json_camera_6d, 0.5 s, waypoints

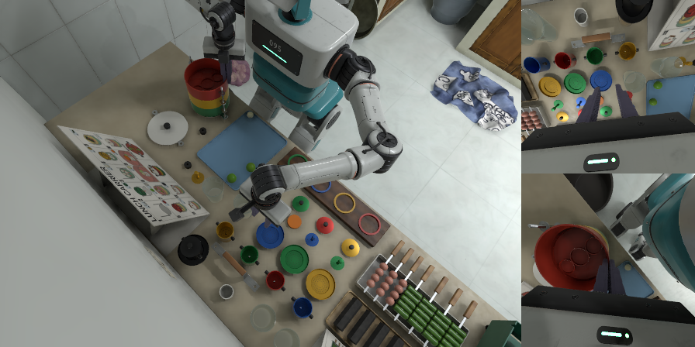R -118 -335 1127, -4 41 91, 100 7 1, 3. L 4 124 895, -4 41 91, -73 -64 25, 36. Base. Camera 1045, 4 -41 -91
{"right": {"position": [-0.118, -0.335, 1.127], "rotation": [0.056, -0.910, 0.412, 0.998, 0.067, 0.014], "gripper": 0.003}, "left": {"position": [0.004, 0.124, 0.895], "rotation": [-0.685, 0.653, -0.323, -0.727, -0.638, 0.252], "gripper": 0.036}, "base": [0.000, 0.000, 0.000]}

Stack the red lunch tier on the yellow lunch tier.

{"right": {"position": [-0.119, -0.334, 1.130], "rotation": [0.056, -0.910, 0.412, 0.998, 0.068, 0.014], "gripper": 0.017}, "left": {"position": [0.004, 0.124, 0.895], "rotation": [-0.685, 0.653, -0.323, -0.727, -0.638, 0.252], "gripper": 0.036}, "base": [0.000, 0.000, 0.000]}
